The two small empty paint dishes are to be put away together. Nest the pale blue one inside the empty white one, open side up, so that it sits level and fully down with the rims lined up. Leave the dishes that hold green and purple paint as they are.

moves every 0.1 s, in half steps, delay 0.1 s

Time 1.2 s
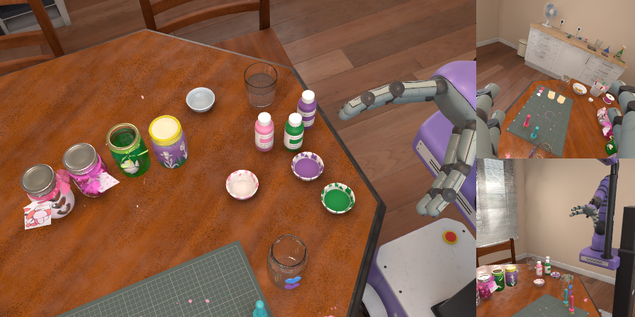C559 R538622322419529448441465572126t518426647i518574647m482574647r482426647e653567392

hold
R497504508500502500500t500506500i500494500m500494500r500506500
R489508518t500512500i500489500m500489500r500511500
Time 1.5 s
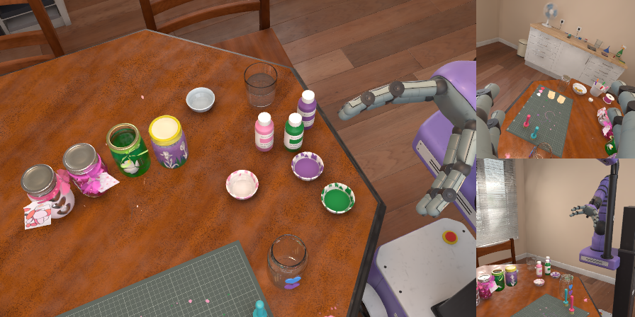C559 R538623323419529449441465573126t518427647i518572647m482572647r482428647e653567392

R478518537498506498500t500511500i500489500m500489500r500511500
R467528553497512495500t500509499i500489499m500489499r500511499
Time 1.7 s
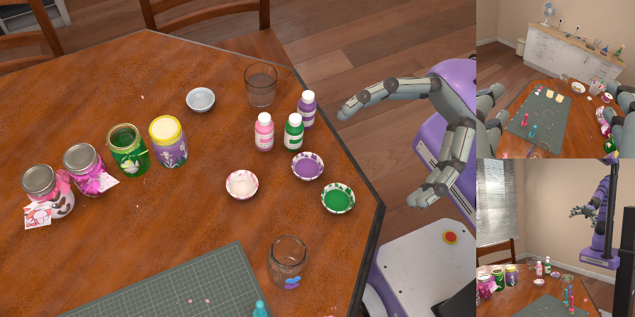C559 R536624327418529450442466574111t518437647i518564647m482564647r482436647e652566392

R458536568495516495500t500506500i500489500m500489500r500511500
R452542577495520495500t500505500i500489500m500489500r500511500
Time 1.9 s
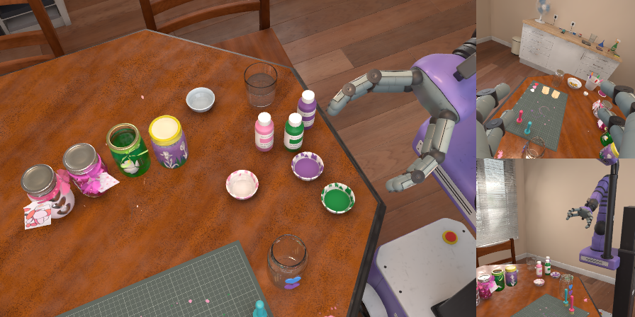C559 R531628334416530454446468578101t518441647i518557647m482557647r482443647e648566391

R450546583493524493500t500506500i500495500m500495500r500505500
R450548583493528493500t500507500i500496500m500496500r500504500
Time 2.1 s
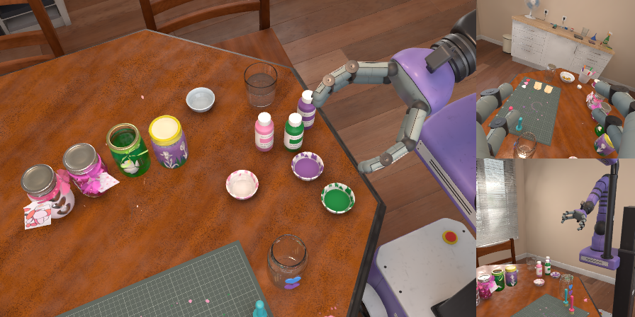C559 R526634343413531461452472583092t518444647i518552647m482552647r482448647e643565389

R451550583493530493500t500498500i500497500m500497500r500503500
R454552581491530492500t500502501i500488500m500488500r500512500
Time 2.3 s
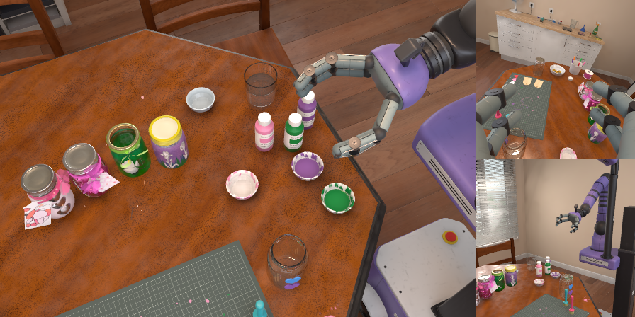C559 R520639353411533470461475589088t518447647i518551647m482551647r482449647e637564386

R454552581491532492500t500501500i500499500m500499500r500501500
R452552581491534490500t500505500i500497500m500497500r500503500
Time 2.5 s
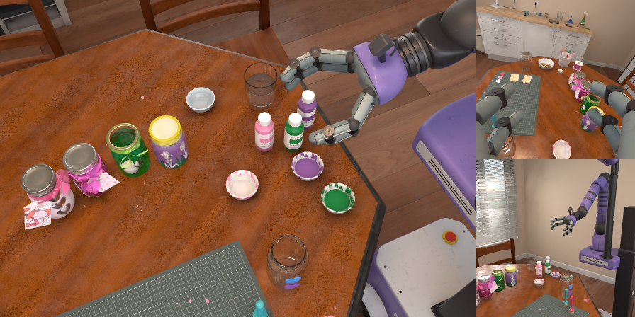C559 R515645362409535479471480593082t518447647i518545647m482545647r482455647e630564384

R452554579491536490500i500505500m500505500r500495500
R452556579491536490500
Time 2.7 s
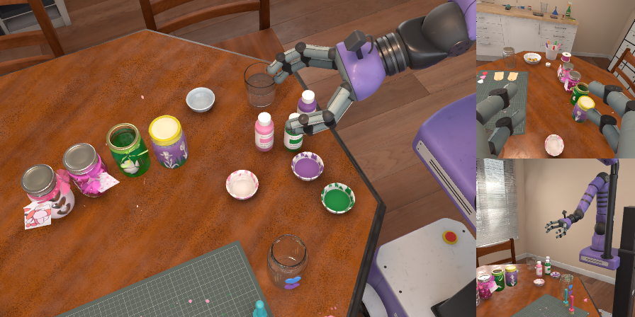C559 R509651371408538490483484597082t518449647i518547647m482547647r482453647e621564381

R452556577491534490500
R454556578489534490500
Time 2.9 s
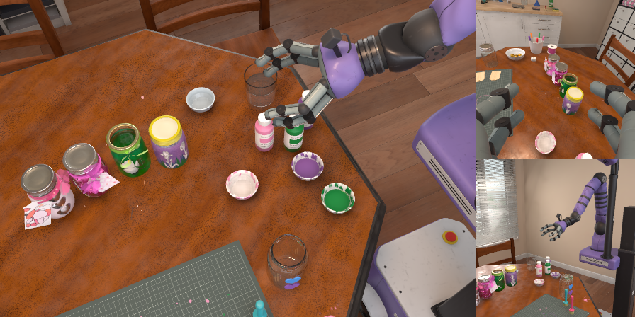C559 R504658380409541501495488599084t518450647i518549647m482549647r482451647e612566380

R455558576489536490500
R453560575491534490500e416530480
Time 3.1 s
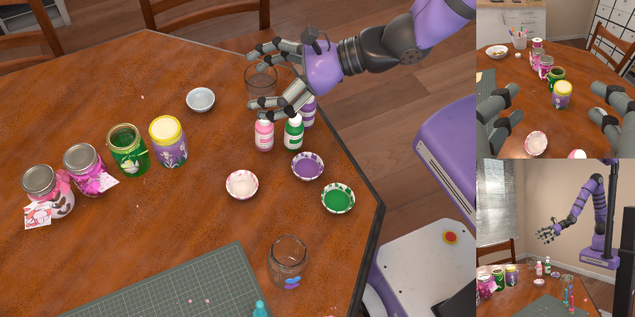C559 R499664389411545511508492599084t518450647i518550647m482550647r482450647e603569378

R453562575493534491500
R455562574491532492500
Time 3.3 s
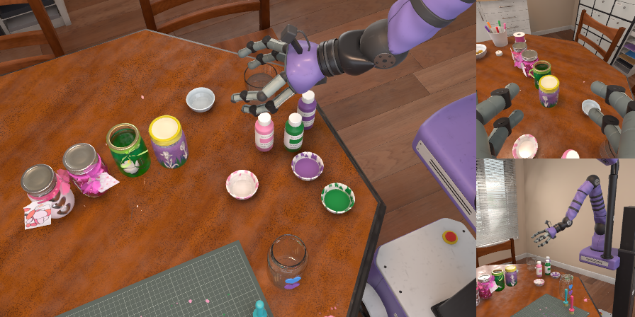C559 R494671397415549521520494598084t518450647i518550647m482550647r482450647e594572376

R455564574491532492500
R453564571493530493500
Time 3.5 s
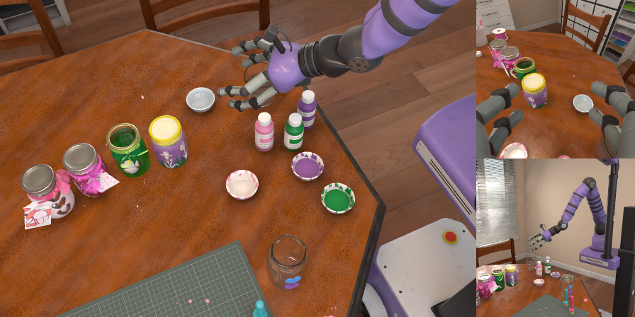C559 R489678406419552529532497595084t518450647i518550647m482550647r482450647e585577376

R454566567493526491500
R456570568493524493500
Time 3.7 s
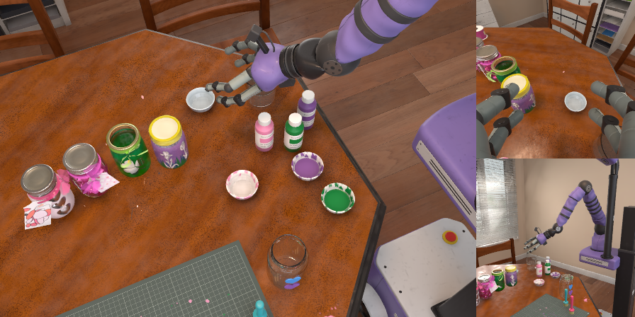C559 R484686414425555535541498591084t518450647i518550647m482550647r482450647e576583376

R456572568495522495500e425566500
R455574561495520495500
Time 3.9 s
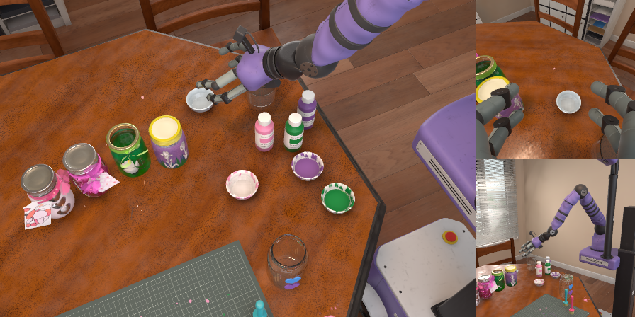C559 R479694422429558540549499587084t518450647i518550647m482550647r482450647e568590376

R458576556497514495500
R465574551498508498500
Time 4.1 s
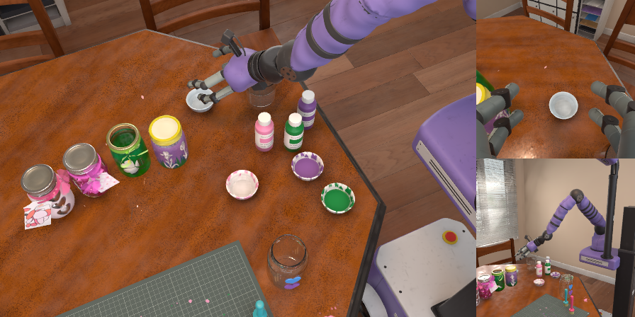C559 R474703428433560544554500584084t518450647i518550647m482550647r482450647e560599377

R469566537
R475556526
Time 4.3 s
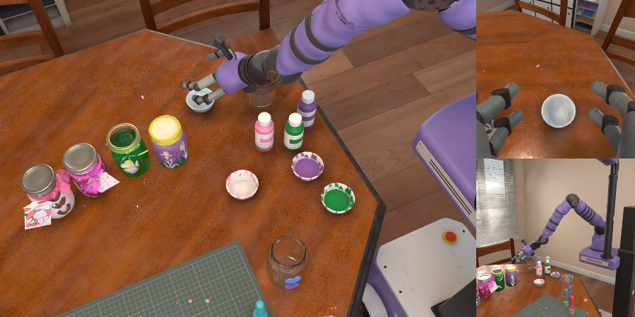C559 R471711433434560544556500583084t518450647i518550647m482550647r482450647e555605381

R483542517500500500500
R490528511
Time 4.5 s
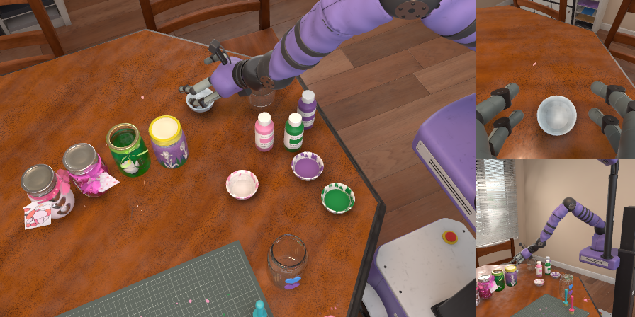C559 R468716435434560545556500583084t518450647i518550647m482550647r482450647e552610383

R495514503
hold
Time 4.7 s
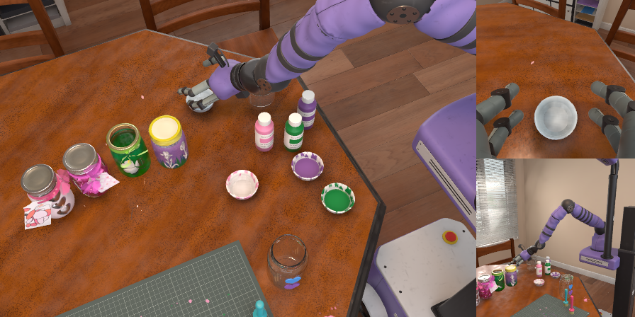C559 R468718435434560545556500583084t518450647i518550647m482550647r482450647e551612384

R500500500
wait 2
R498504502
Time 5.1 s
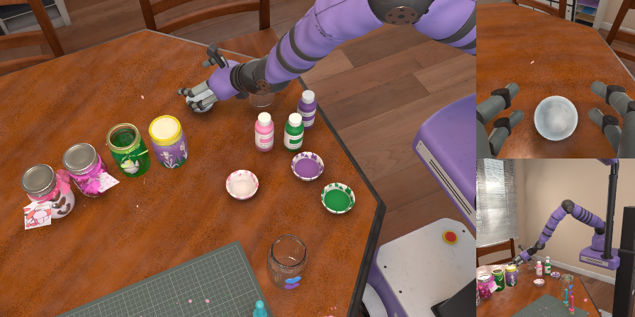C559 R468718435434560544556500583084t518450647i518550647m482550647r482450647e551612384

R495512503
R493522505
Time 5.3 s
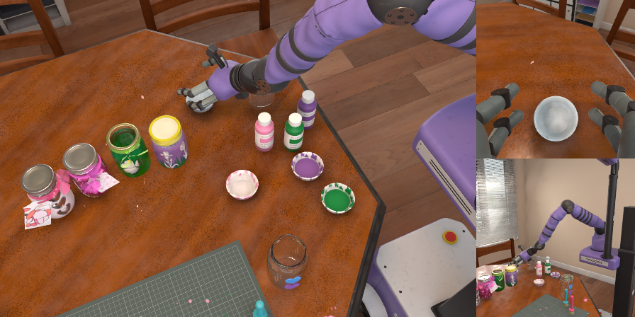C559 R467719436434560544556500583084t518450647i518550647m482550647r482450647e550613384

R491532505
R491534503
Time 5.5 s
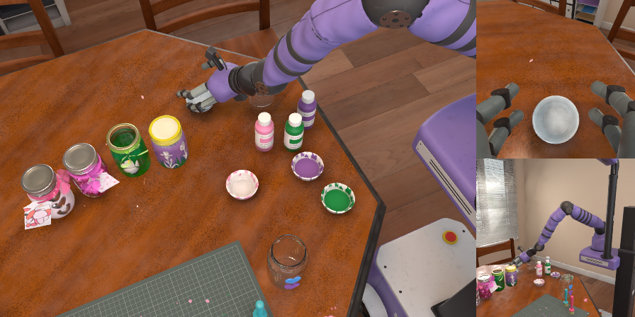C559 R466722436434560544556500583084t518450647i518550647m482550647r482450647e549616385

R496530501
R498522502500500502500e492520501
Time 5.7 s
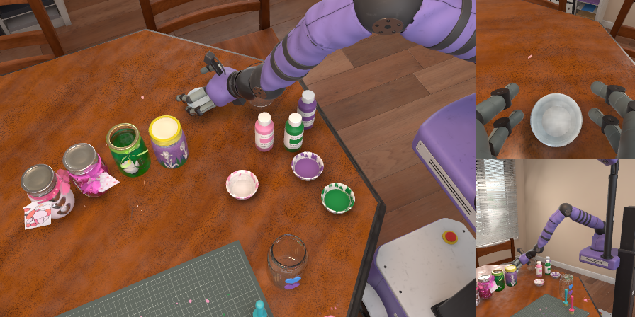C559 R465726436434560544556500583084t518450647i518550647m482550647r482450647e548619386

R500516500
R500508500
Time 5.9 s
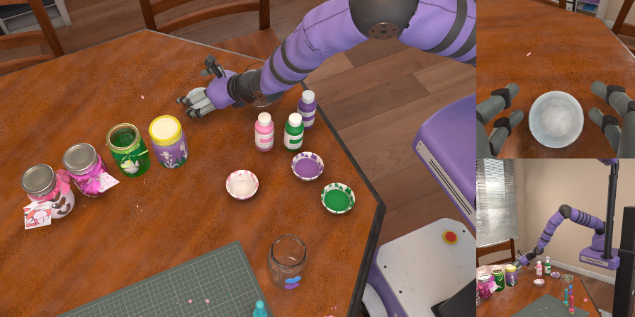C559 R465728437433560544556500583084t518450647i518550647m482550647r482450647e547621385

hold
hold
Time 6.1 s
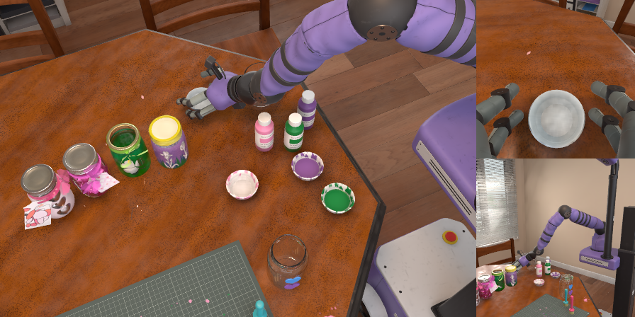C559 R465728437433560544556500583084t518450647i518550647m482550647r482450647e547621386

hold
Rm500492500r500508500
hold
Rm500492500r500508500
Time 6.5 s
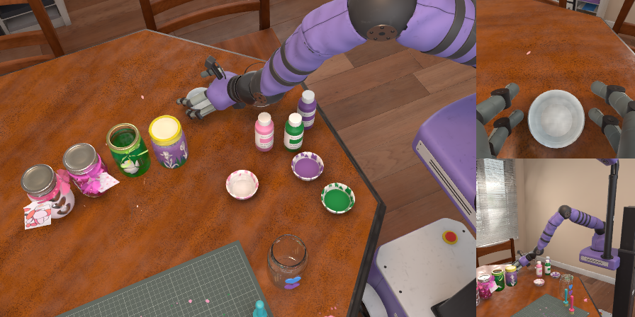C559 R465728437433560544556500583084t518450647i518550647m482546647r482454647e547621386

Rm500492500r500508500
Rm500492500r500507500
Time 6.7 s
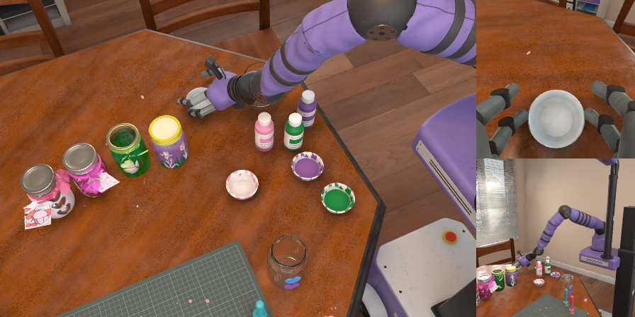C559 R465728437433560544556500583084t518450647i518550647m482542647r482458647e547621386

Rm500492500r500508500
Rm500492500r500508500
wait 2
R502488498m500492500
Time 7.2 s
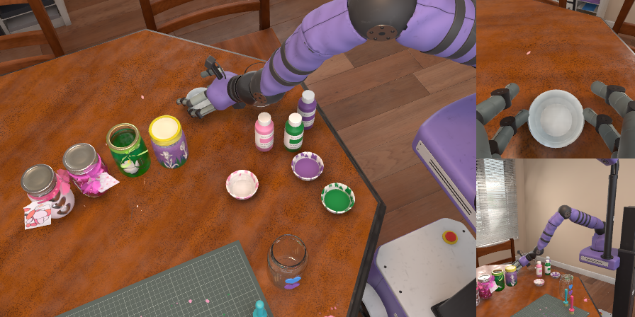C559 R465728437433560544556500583084t518450647i518550647m482541647r482459647e547621386

R503474494
R504460487
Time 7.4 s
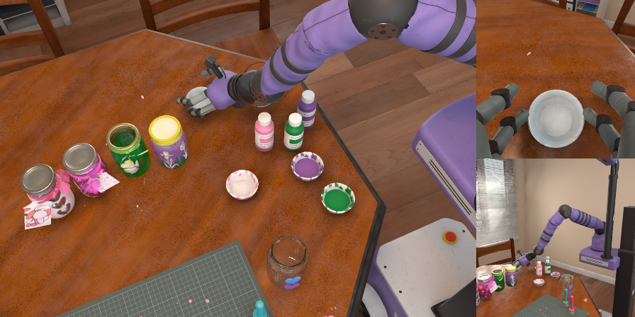C559 R466726436433560544556500583084t518450647i518550647m482541648r482459647e548619385

R508450479
R514438468
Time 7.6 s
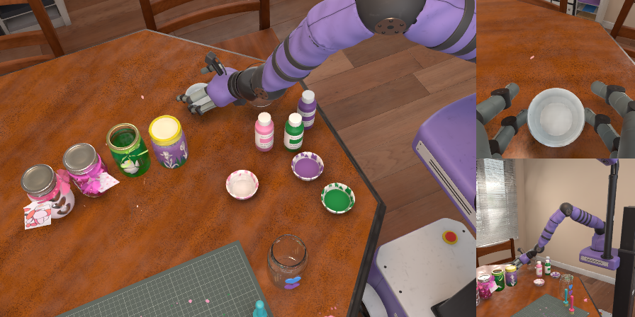C559 R466720434433560544555500583084t518450647i518550647m482539648r482460647e550614383

R520432455
R525430437500498500500
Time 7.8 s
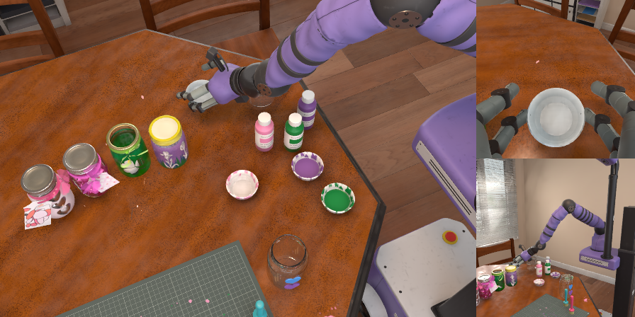C559 R468715431433560544555500583084t518450647i518550647m482539648r482460647e551611381

R529432426500492500500e547436447
R534440417500486500500
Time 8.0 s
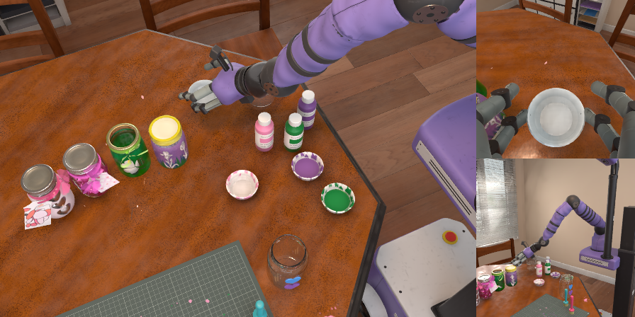C559 R472705421432560542553501585084t518450647i518550647m482539648r482460647e559601373

R537452411500480498500
R538470407500474498500
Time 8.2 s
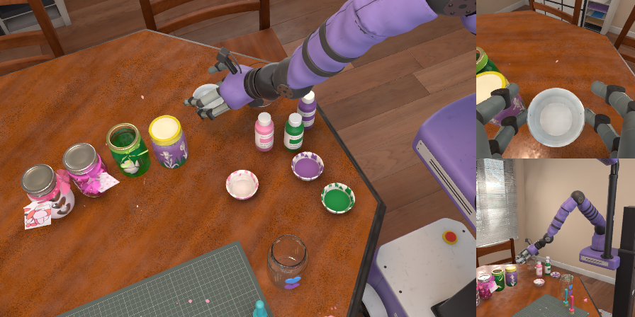C559 R476700411429560537546500589084t518450647i518550647m482539648r482460647e565594370

R540484405500472500500
R538504405500472500500
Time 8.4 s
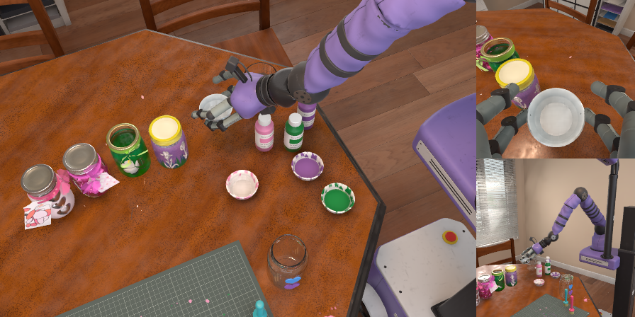C559 R480698400426560529537500593084t518450647i518550647m482539648r482460647e569590370

R535518413500474500500e510494489
R528528430500480500500e498506488
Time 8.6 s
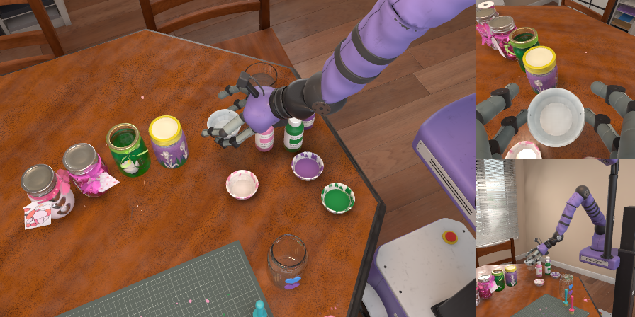C559 R484700390423560522527500596084t518450647i518550647m482539648r482460647e570589369

R523532445498484500500e489512490
R514528464498488500500e487514494
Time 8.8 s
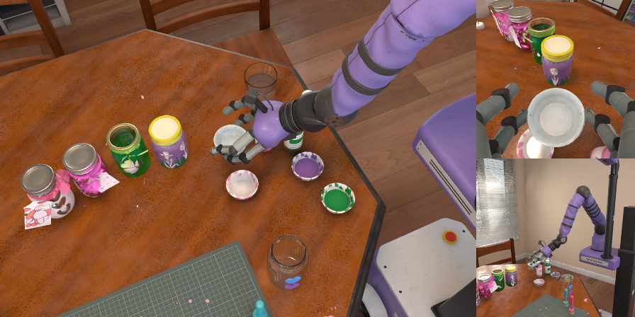C559 R487703384422560517521500598084t518450647i518550647m482539648r482460647e569590368

R510520479e490512498
R506510491500498500500e494506501
